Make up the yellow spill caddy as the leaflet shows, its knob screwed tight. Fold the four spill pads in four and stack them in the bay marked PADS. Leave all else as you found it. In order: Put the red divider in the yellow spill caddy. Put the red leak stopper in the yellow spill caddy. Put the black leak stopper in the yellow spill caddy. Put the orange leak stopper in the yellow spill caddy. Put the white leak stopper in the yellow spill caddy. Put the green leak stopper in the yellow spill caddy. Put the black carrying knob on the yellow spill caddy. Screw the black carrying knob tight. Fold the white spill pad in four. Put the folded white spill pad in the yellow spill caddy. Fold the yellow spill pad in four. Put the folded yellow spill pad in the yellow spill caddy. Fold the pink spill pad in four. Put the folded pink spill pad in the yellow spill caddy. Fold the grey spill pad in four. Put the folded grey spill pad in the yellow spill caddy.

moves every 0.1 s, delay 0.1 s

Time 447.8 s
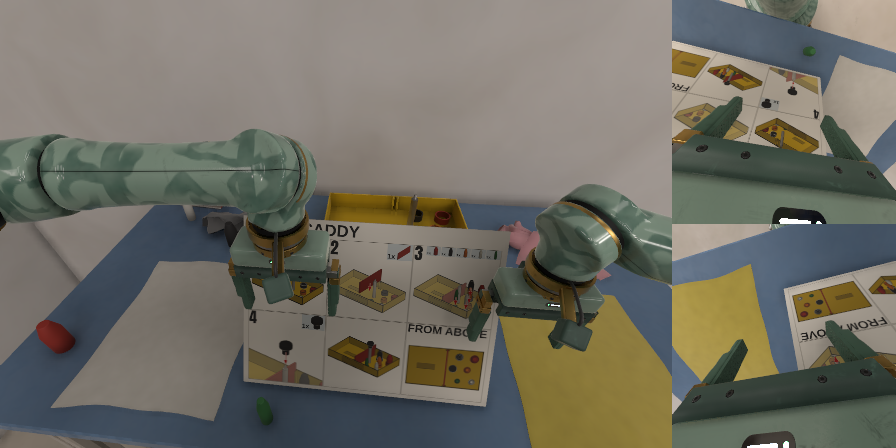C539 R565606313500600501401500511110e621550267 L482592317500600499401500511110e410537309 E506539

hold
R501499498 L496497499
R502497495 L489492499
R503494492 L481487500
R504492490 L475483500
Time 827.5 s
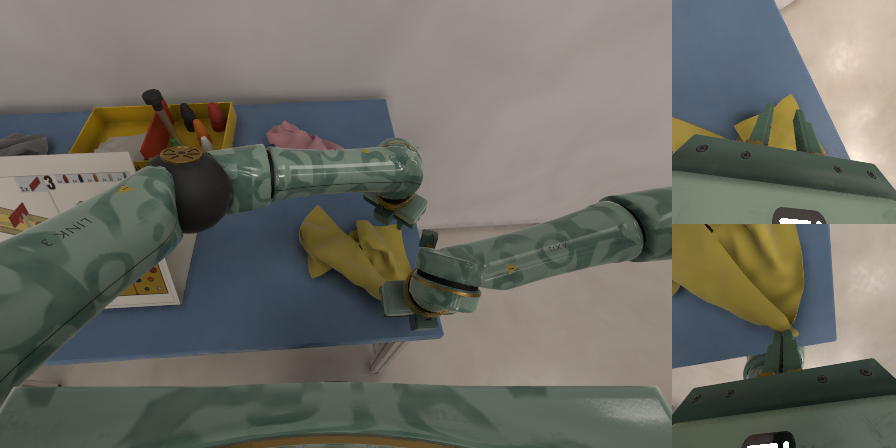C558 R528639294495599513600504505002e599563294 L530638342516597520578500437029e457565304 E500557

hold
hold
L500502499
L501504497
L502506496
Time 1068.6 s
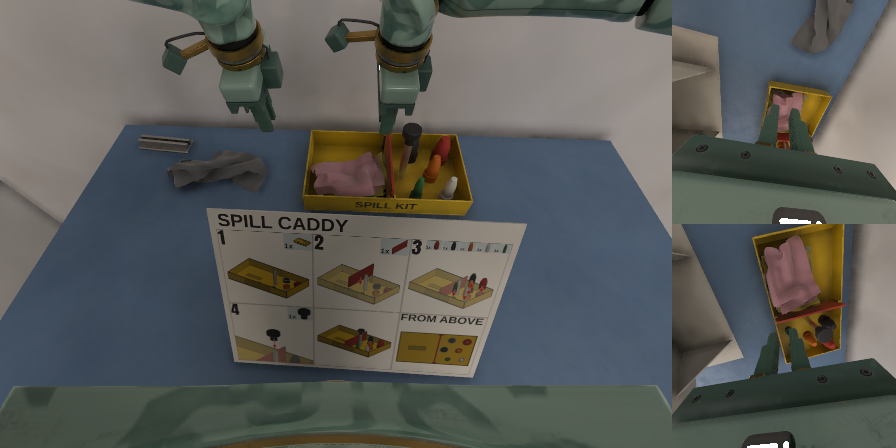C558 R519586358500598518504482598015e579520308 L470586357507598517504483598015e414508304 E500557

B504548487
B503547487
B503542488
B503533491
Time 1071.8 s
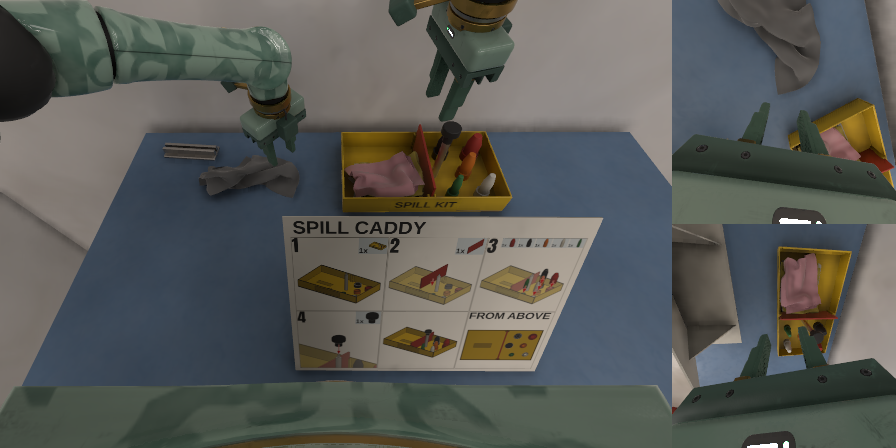C558 R538572351500599515474485595039e594511298 L471615368498599511570494571039e426533312 E500557

R512490495500494499500 L500526502499514502500
R512490496499494499500 L500527502499514502500
R512490496499495499500 L500527502499514502500
R512491495499495499500 L500524502499512501500
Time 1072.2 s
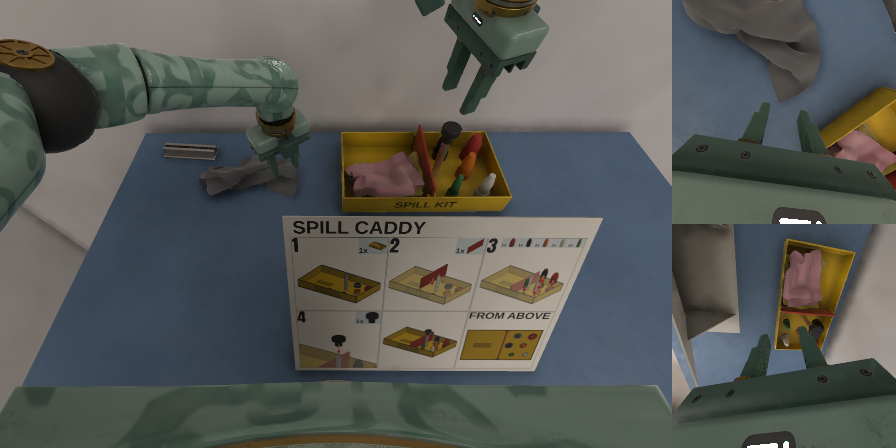C558 R543567349500599515465486593039e598508295 L471627369496599510584498554039e429543312 E500557

R510491496500495500500 L499521502500511501500
R508493497500497500500 L500517501500509501500
R506495497499498499500 L500513500500507501500
L500507500
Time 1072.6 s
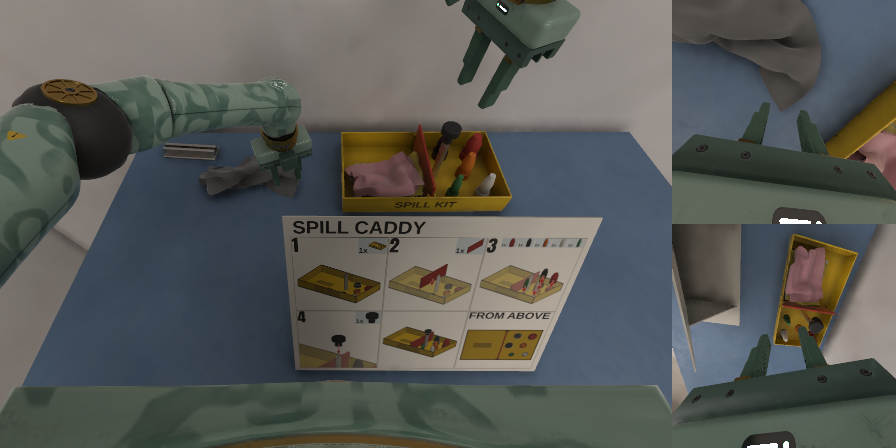C558 R547564348500599514459487590039e601507292 L471636370496600509592500540039e433551311 E500557

hold
hold
hold
L499502500500500500497
L498507501
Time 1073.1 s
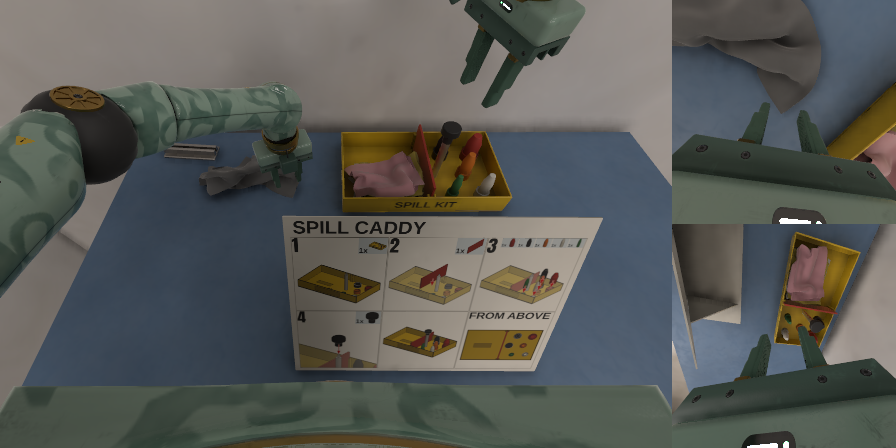C558 R548564348500599514459488590039e601507292 L471637370496599510592500538039e434552311 E500557

L499511502499499500500
L499513503
L498514503499499500500
L498514503
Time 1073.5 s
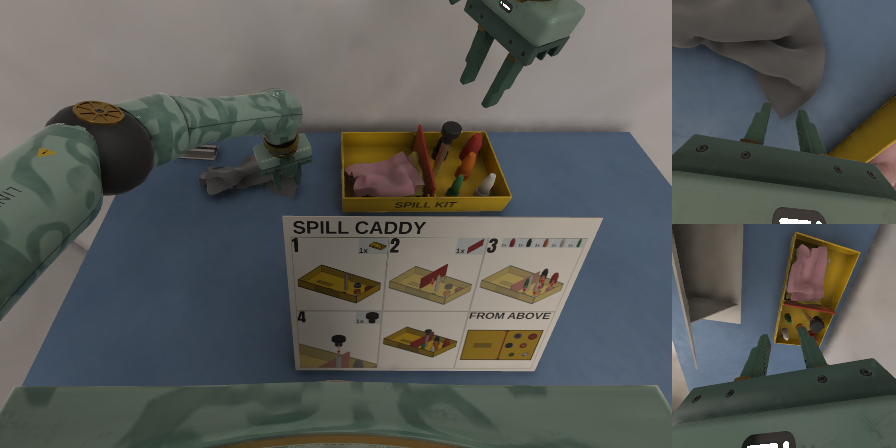C558 R548564348500599514459488590039e601507292 L471641371496600508592500539036e438557310 E500557

L499512502
L498509501500500500500
hold
hold
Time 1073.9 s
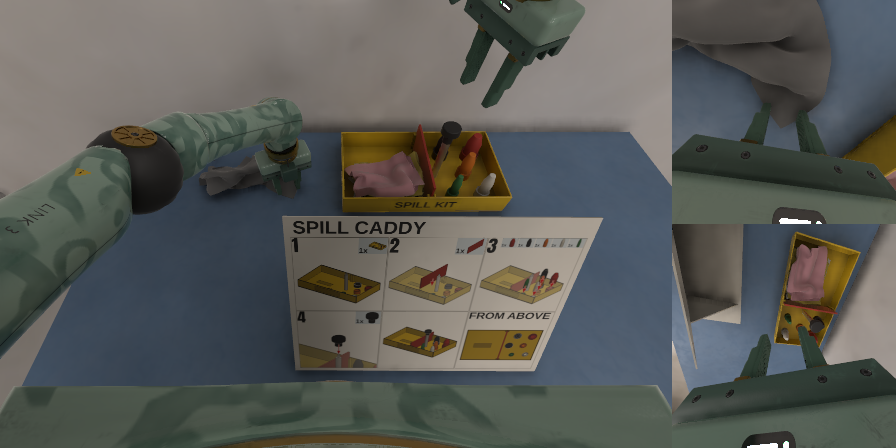C558 R548564348500599514459488590039e601507292 L470646372497600508592500540036e444562308 E500557

L500499500500500500500
hold
hold
hold
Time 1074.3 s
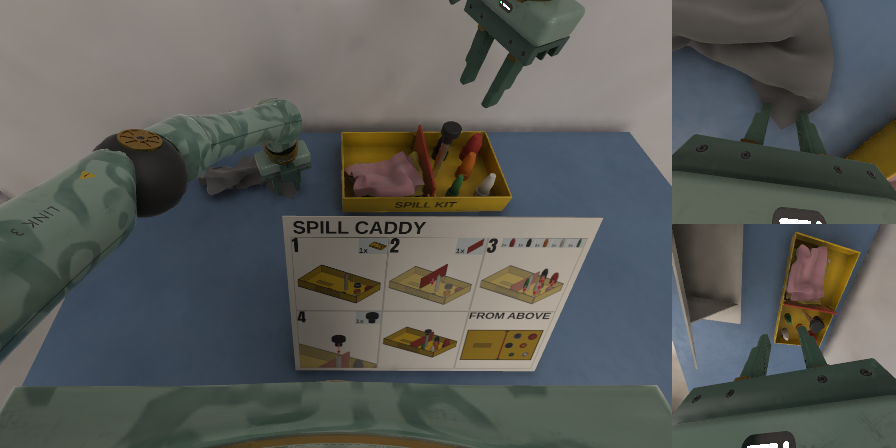C558 R548564348500599514459488590039e601507292 L470647372497600507592500540036e444563308 E500557

L500500500
L500502500
L500503500
L500503499
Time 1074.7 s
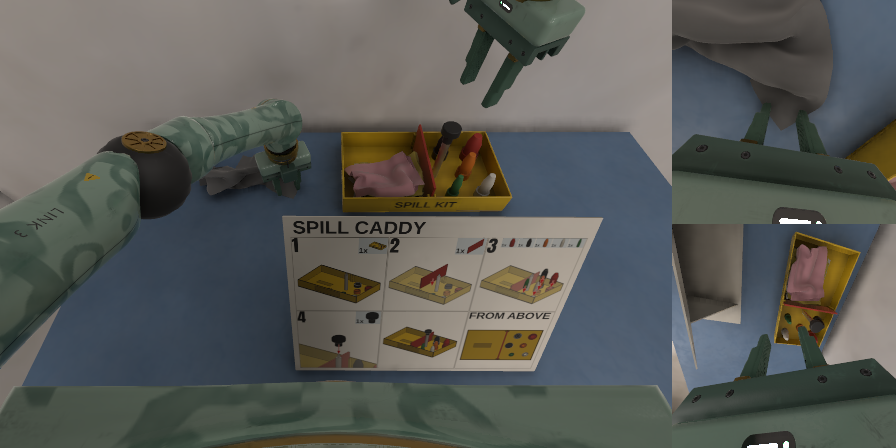C558 R548564348500599514459488590039e601507292 L470647373497600507592500540036e445563307 E500557

R500499500
L499503499
hold
hold
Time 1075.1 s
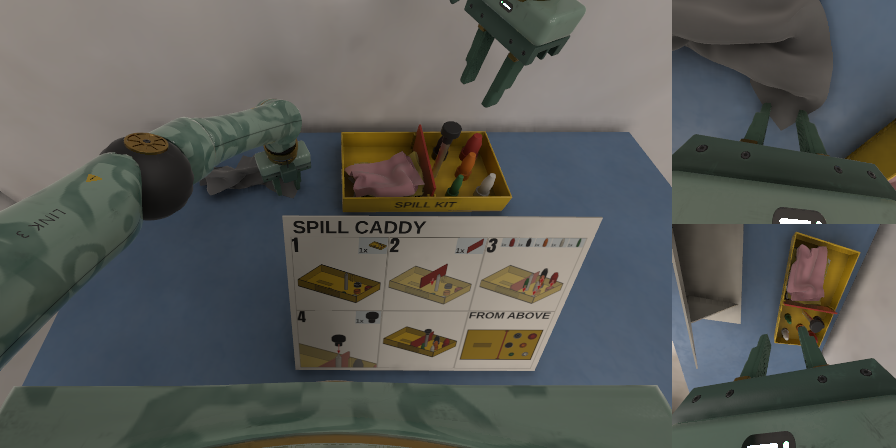C558 R548564348500599514459488590039e601507292 L470647373497600508592500540036e446563307 E500557

hold
L500503499500500501490
L500503499500500501490
L499503498500500500490
L499503498500499500490
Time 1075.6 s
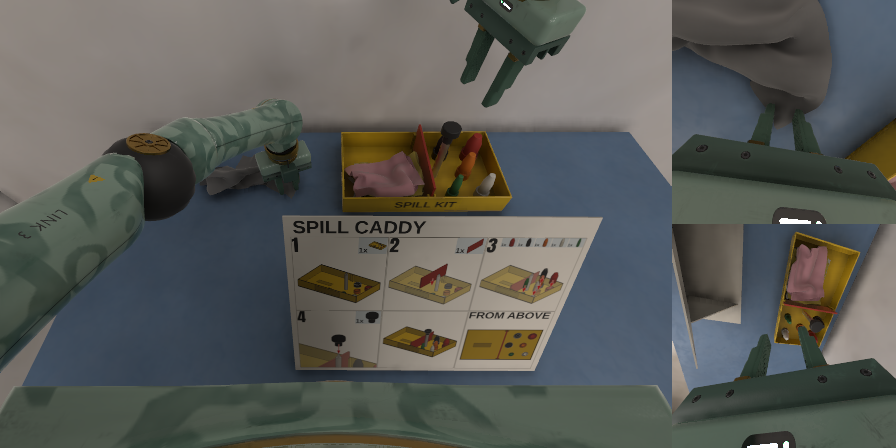C558 R548564348500599514459488590039e601507292 L470647373497600508592500540026e446564307 E500557

L499503499499500501492
L499503499499500501492
L499503498500500500495
hold
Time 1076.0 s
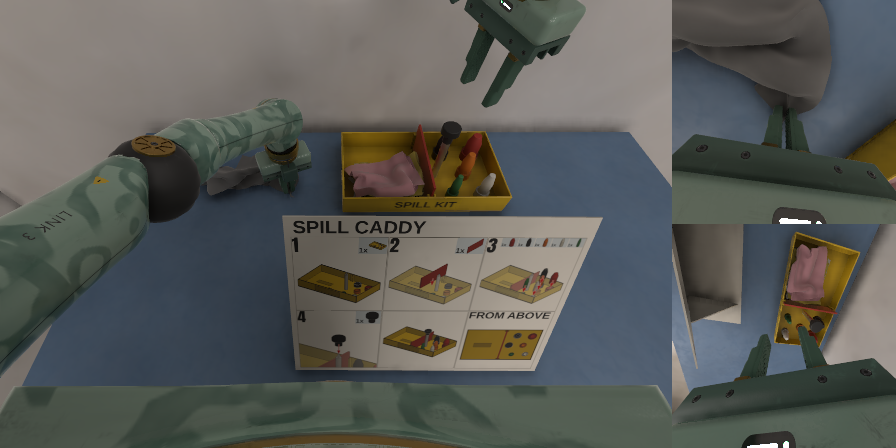C558 R548564348500599514459488590039e601507292 L470647373497600507592500540007e448564307 E500557

hold
hold
hold
hold
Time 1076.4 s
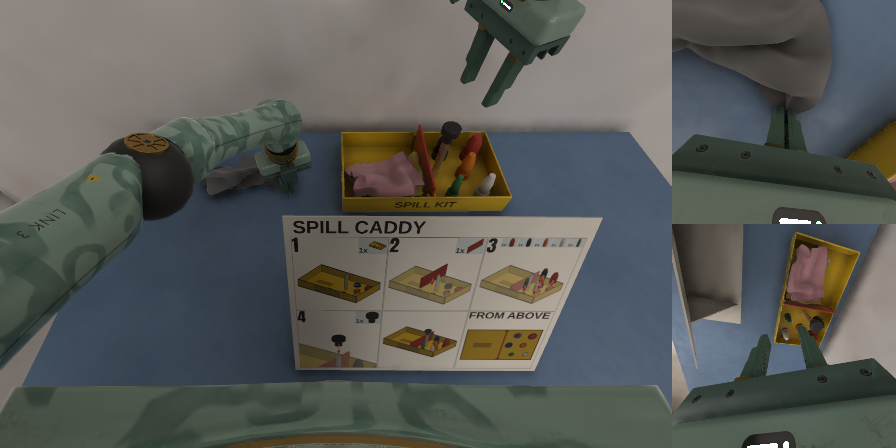C558 R548564348500599514459488590039e601507292 L470647373497600507592500540003e446563307 E500557

hold
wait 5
L500500496500501501500
L500497491500502500500
L499492485499503500500
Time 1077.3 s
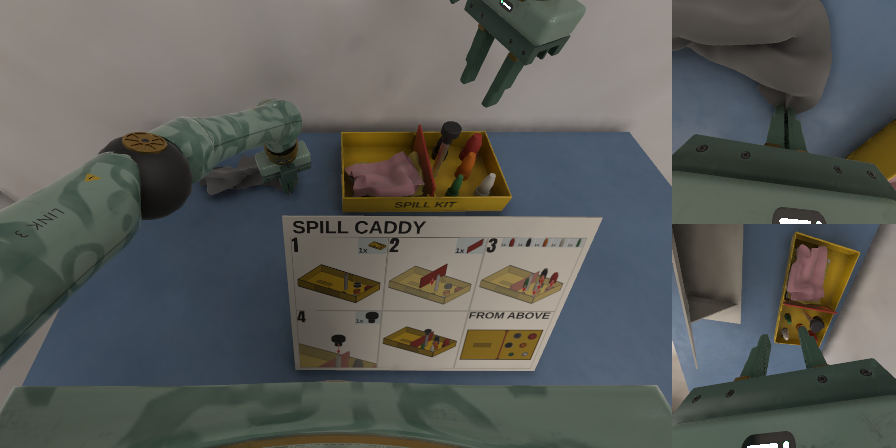C558 R548564348500599514459488590039e601507292 L470647372497600507592500540003e444563308 E500557

L499488481499505499500
L498488478499507499500
L496490476498508500500
L493492474498510500500
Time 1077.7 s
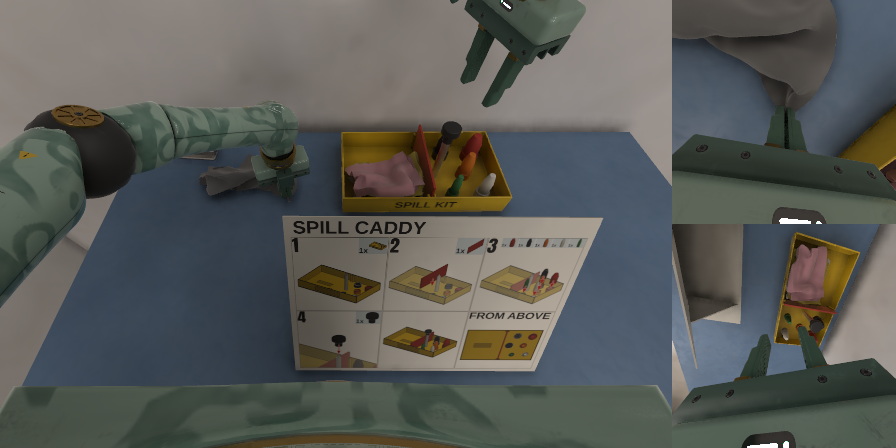C558 R548564348500599514459488590039e601506292 L470643364497600507594500533003e430556310 E500557

L491495473498512500500e473487498
L489496473498513499500e474489497
L489497473498514499500
L488497474498514500500
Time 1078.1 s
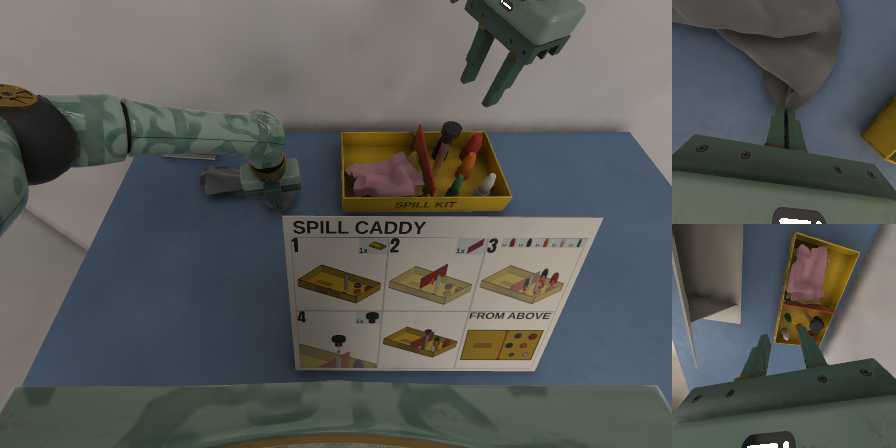C558 R548564348500599514459488590039e601506292 L466641353498600506599501517003e418550309 E500557

L487498475498513500500
L484499477498512500500
L482499478498511500500
L480499480499511500500
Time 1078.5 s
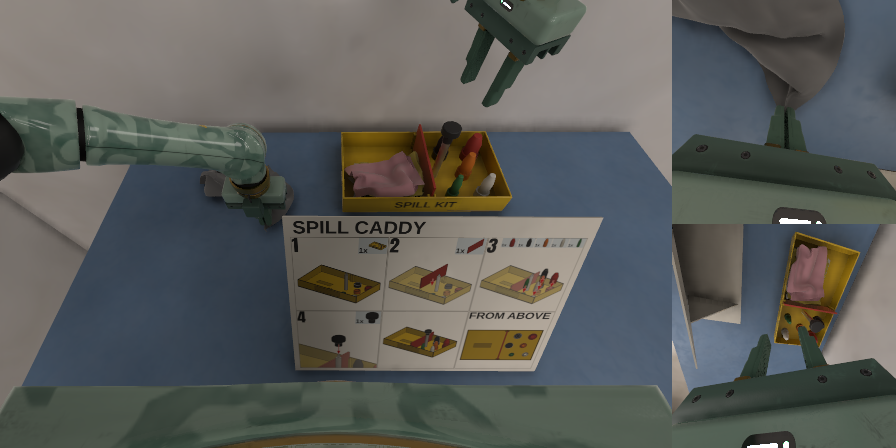C558 R548564348500599514459488590039e601506292 L460640342500600504600501497003e407548306 E500557

L479500480499511500500
L479500480498511501500
L479500481498511501500
L480500483499510500500
